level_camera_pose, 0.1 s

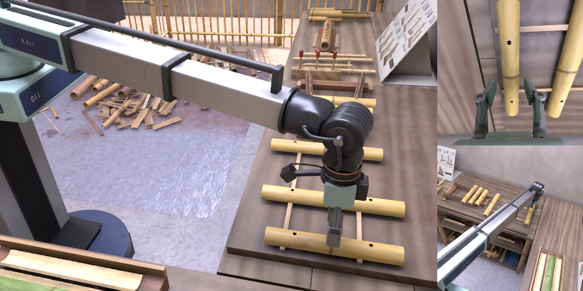R 187 583 552, 0 100 0, 26 0 96, 54. Camera 670, -4 56 83, 100 6 0
R547646388500600500526500596054

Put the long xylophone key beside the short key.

R547648388
